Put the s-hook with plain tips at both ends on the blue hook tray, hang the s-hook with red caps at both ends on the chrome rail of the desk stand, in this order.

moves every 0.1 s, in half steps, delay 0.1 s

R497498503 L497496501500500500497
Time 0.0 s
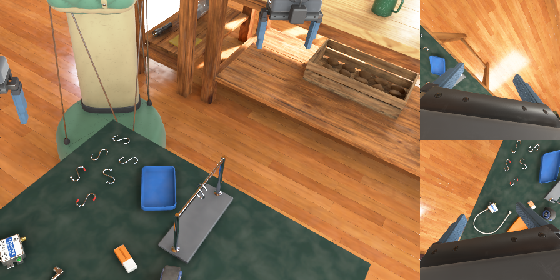C546 R414639387500600500599500511110e310601458 L561634459500600500599500512110e609599575

L494498498498502499500
L488500490497504497487
L478504476491508495500
L466510460486514491487
L458518447482518490500
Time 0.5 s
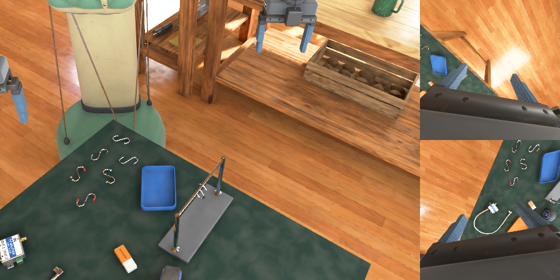C546 R414639387500600500599500511110e309601458 L557636454503600494600497506084e608598571

R497496501 L449522436479522487487
L444524430475524486500
L441526427475526486487e480490435
L444526430475524486500e480494437
L443526428475526486488e476494434
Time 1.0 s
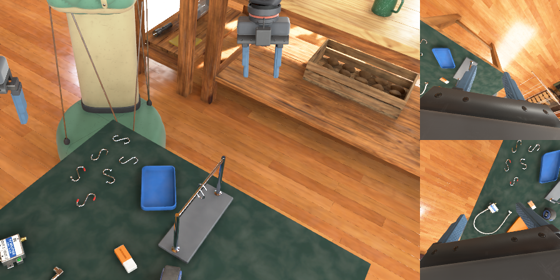C546 R414639387500600500599500511110e310601458 L545643437511596475598486488058e606597561

L443528428475526486500
L443526428473526485492
L443526428473524485500
L443528428473524485500
L443528426475526486500
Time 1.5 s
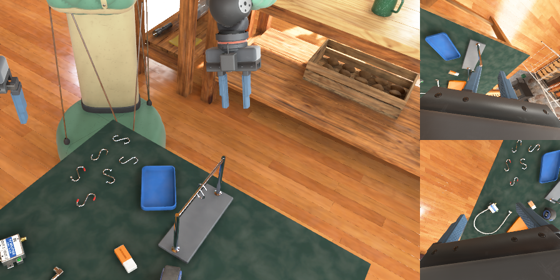C546 R414639387500600500599500511110e310601458 L531651417515586452591468472038e600597546

L445528427475526486500e468512434
L444530424473526485500e466514433
L445530427473526487497e466522435
L450532430474524488500e465528437
L456534432477522487500e468532442
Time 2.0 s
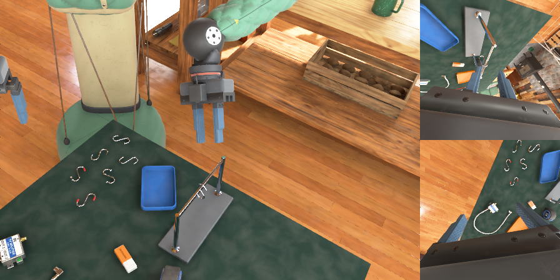C546 R414639387500600500599500511110e310601458 L516660396511570430576449461035e592601529

L468536442480520490500e470534449
L481532454483514493500e476528461
L492522470489510495500e482522471
L500516485
R499496504 L502504494
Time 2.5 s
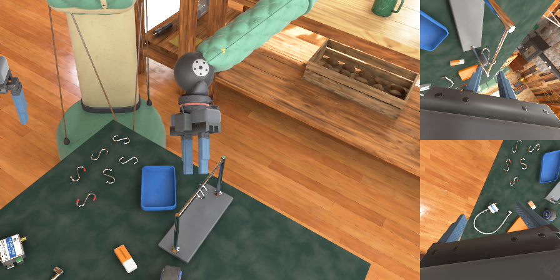C546 R414639387500600500599500511110e310601458 L512668385507561421568439458035e588606522

hold
L499496502
hold
R497498501
hold
L497496501
L497492503
hold
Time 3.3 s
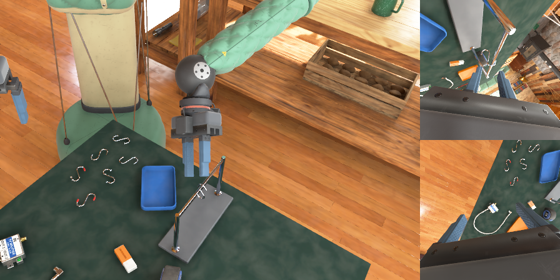C546 R414639387500600500599500511110e310601458 L512669384506561421568439459035e588606522

hold
hold
L500502500
L503508497
L509516492
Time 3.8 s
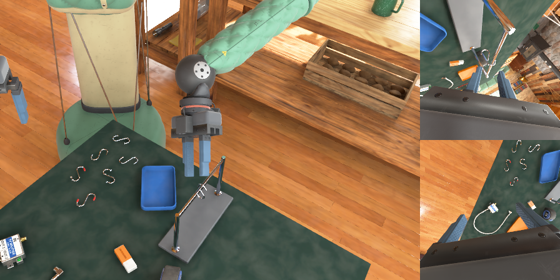C546 R414639387500600500599500511110e310601458 L512669384507561421568439459035e588606522

L514522490
L515524492
L513522493
L510514495
L505506497
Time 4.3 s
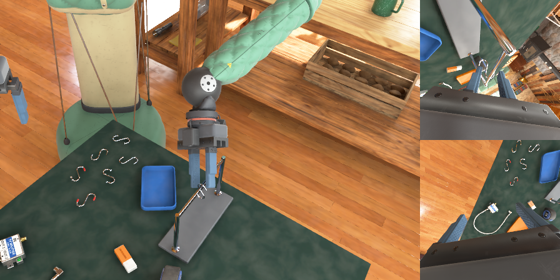C546 R414639387500600500599500511110e310601458 L516676381507561421568439459035e588610522

hold
hold
L497498503500500500481
hold
hold
hold
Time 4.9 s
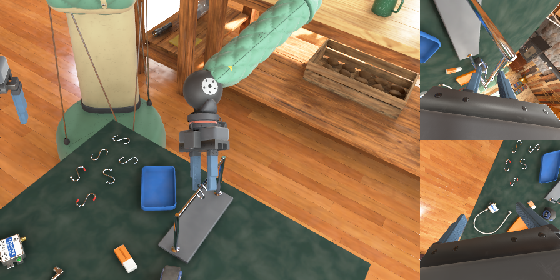C546 R414639387500600500599500511110e310601458 L517677381506561421568439459029e588610522

hold
hold
L497496501498500499494
hold
L499496502500500500500
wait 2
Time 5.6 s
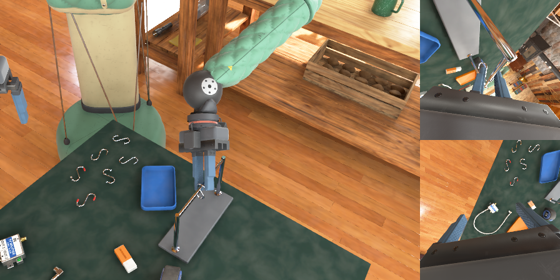C546 R414639387500600500599500511110e310601458 L517677381506561421568439459020e588611522

L497496503
L495492503
L492484504e488494484
L487478509
L481472513505500497500
L478472516512498495500
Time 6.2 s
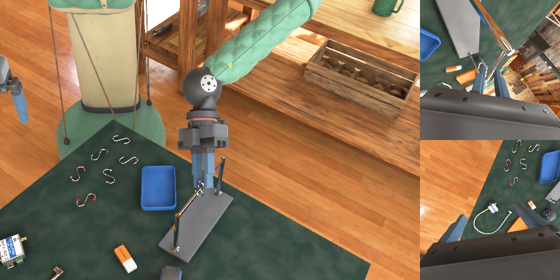C546 R414639387500600500599500511110e310601458 L516674382506561421568439459020e588609522

L473476519519498491500
L472488523526496489500
L471498525531496487500
L471506527536496486500e452468445
L473512525536496484500e447472442
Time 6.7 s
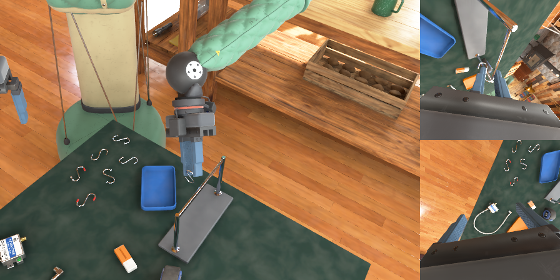C546 R414639387500600500599500511110e310601458 L509671387514576436564444447020e582599514

L476514524536494484500e443476441
L473520525538494485500
L476518524536496484500
L476520522536496486500
L477520520536494486500
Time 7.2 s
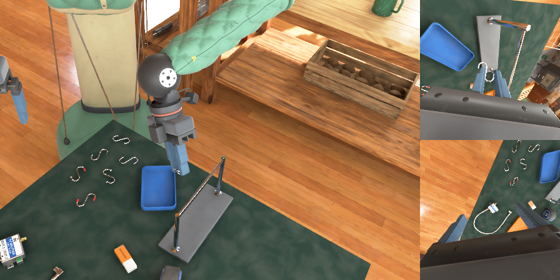C546 R414639387500600500599500511110e310601458 L503676392526589462560454434020e572594504

L477520520536494484500
L479522521536496484500
L479522521536496486500e428512442
L480524519536496486500
L480522519536496484500
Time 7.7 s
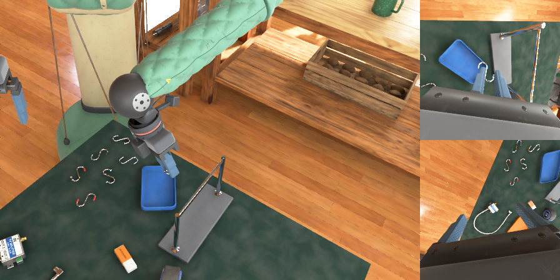C546 R414639387500600500599500511110e310601458 L498683397539592493558470424020e558594492

L480524519536494484500
L482526517534494483500
L485528514534496485500
L486530512533496487500e422542455
L488532511531496487500
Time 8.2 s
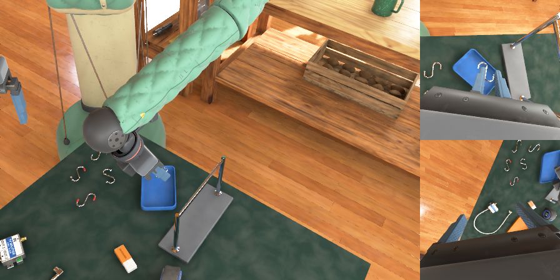C546 R414639387500600500599500511110e310601458 L493690401550583524558488420020e542599480

L491532508524498489500
L494532506517498493500
L498524506509498497500
L501516504
L501506503
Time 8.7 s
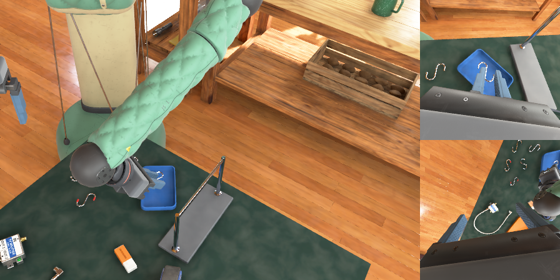C546 R413639387500600500599500511110e309601458 L491699403555572541560500420020e530607474

hold
hold
hold
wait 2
L503498503
hold
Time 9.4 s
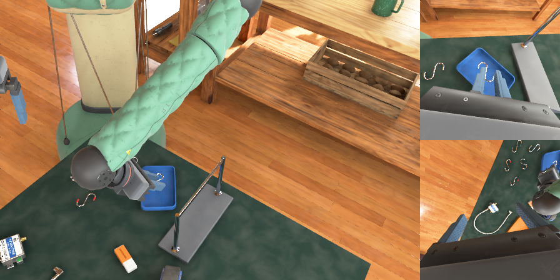C546 R413639387500600500599500511110e309601458 L491700402555572541560500420020e530608474

hold
hold
L499502502
L501508503
L501516503
L501520503
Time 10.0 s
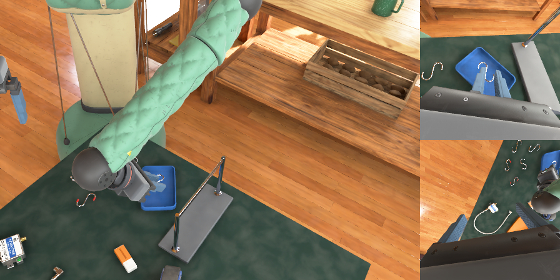C546 R414639387500600500599500511110e309601458 L491702403555572541560500420020e530609474

L501518503
L501510503501500498515
L501502503
hold
hold
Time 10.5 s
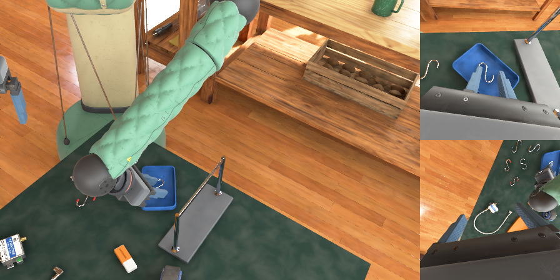C546 R414639387500600500599500511110e309601458 L491705403556571542560500420035e529611473

hold
hold
Re517510493 L499490502e480506492
L497482501
L492470500499494502500
L482462499499488502500
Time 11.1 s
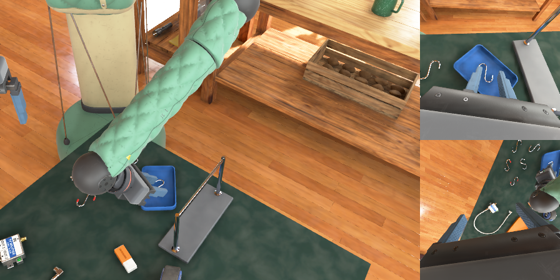C546 R414639387500600500599500511110e309601458 L491703402556572542560500420035e529610473

L466456496498480499500
L445458494498474499500e436496476
L430466489499468502500e420496473
L417472485497464501500e411510470
L414486486497462501500
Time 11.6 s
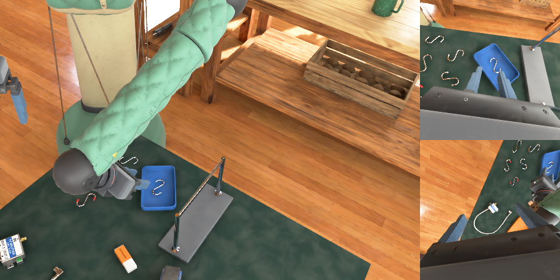C546 R414639387500600500599500511110e310601458 L478694400544573553577500436035e521606471

L414494488497464501500
L416502487499464502500
L414508486499462502500e410554480
L424520489497464501500
L434528490497468501500
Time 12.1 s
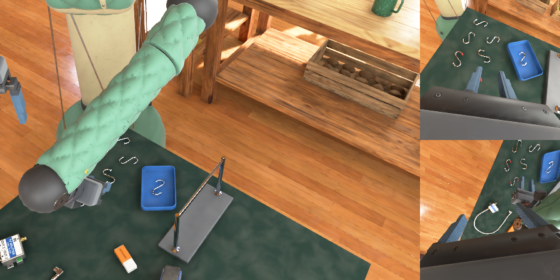C546 R413639387500600500599500511110e309601458 L455694395524574563594500465035e505613466

L454536494499476502500
R503496503 L468534496499482502500
L485524500498490499500
L495516503
hold
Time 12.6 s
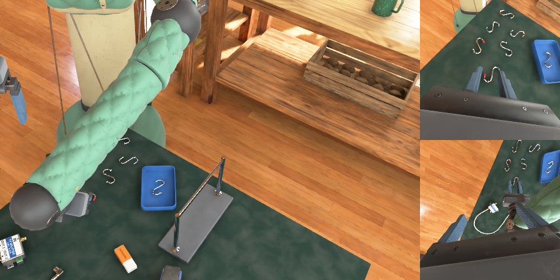C546 R414639387500600500599500511110e310601458 L445703393513574566598500481035e496622465

hold
hold
L501500504
L503506505
L503510505
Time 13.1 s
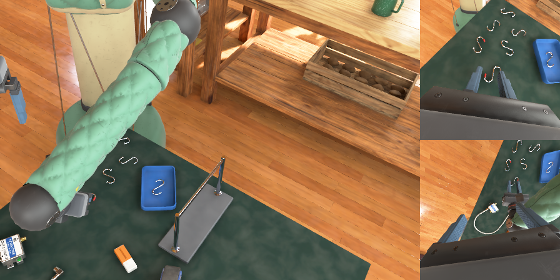C546 R413639387500600500599500511110e310601458 L445704393513574566598500481035e496623465

L503512505
R501496503 L501510504
L503506505
L503502505
hold
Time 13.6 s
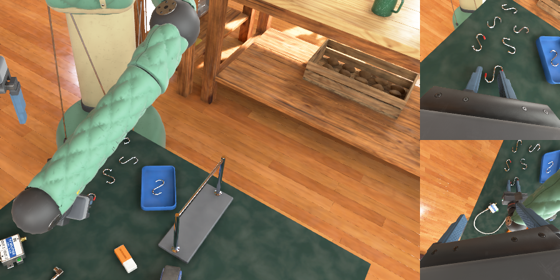C546 R413639387500600500599500511110e310601458 L445707393513574566598499481035e496625465

L501498503
L501498503500500500482
hold
hold
hold
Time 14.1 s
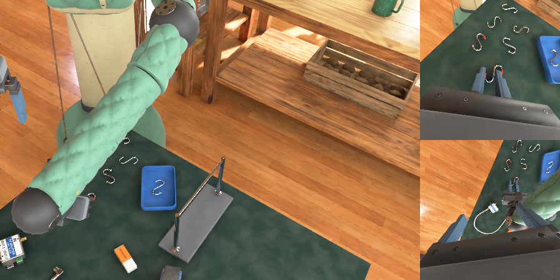C546 R413639387500600500599500511110e310601458 L445707393513574566598500481021e495625465

hold
L503498503500498500495
hold
hold
L501498504
L501494504
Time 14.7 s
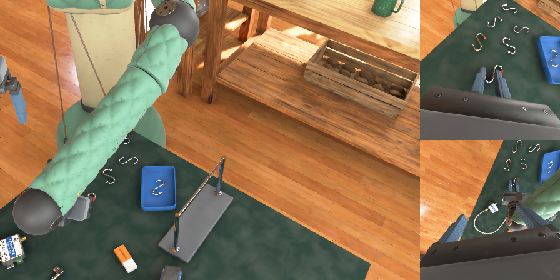C546 R413639387500600500599500511110e310601458 L445707393512574566598500482021e495625465

L501490504
L508480502497500503500e480500496
L514468502492500506500e503490497
L525452499486500510500e531478501
L539444497481500515500
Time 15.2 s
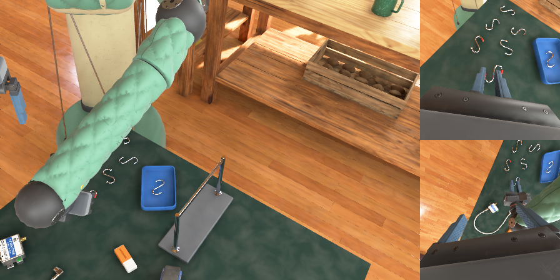C546 R413639387500600500599500511110e310601458 L446702393511577563598501482021e499621465

R503496503 L552438493478498518500
L562438490473498521500
L569440488470498524500e594472529
R501498503 L569442488470498524500e590472534
L571440488470498524500
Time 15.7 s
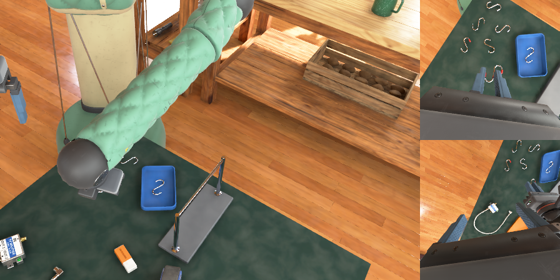C546 R414639387500600500599500511110e310601458 L461688390495590543597514481021e525608472

L571444488471500525500
L573448489472498523500
L573448487470498524500
L573446487470498524500e573502548
L575448488470498524500
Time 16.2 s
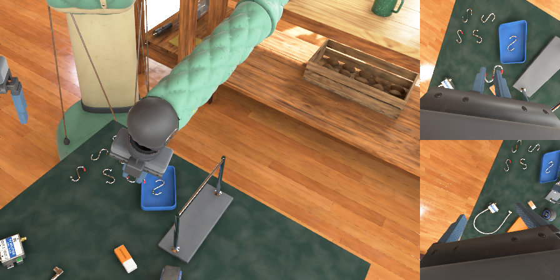C546 R414639387500600500599500511110e310601458 L480674387475595517593529476021e552603487

L571450486470498522500
L573454487470500522500
L574454485470500524500e553526546
L578456486470498524500e550526547
L577462488470498524500
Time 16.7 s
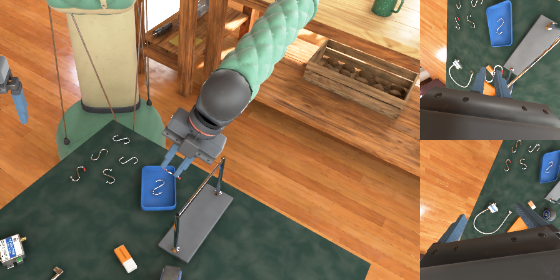C546 R414639387500600500599500511110e310601458 L500662383455589491586540467021e573604503

L577472488470498522500
L570488490470498522500
L556510496473498521500
L537528501476498518500e520552525
L515534505481500513500
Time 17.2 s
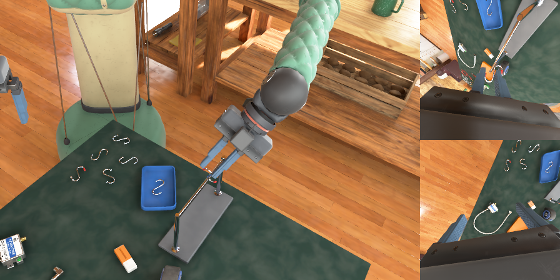C546 R414639387500600500599500511110e310601458 L518660380440574469578546457021e586614519

L500530506489500509500
L496520507494500505500
L494510505
R497496503
hold
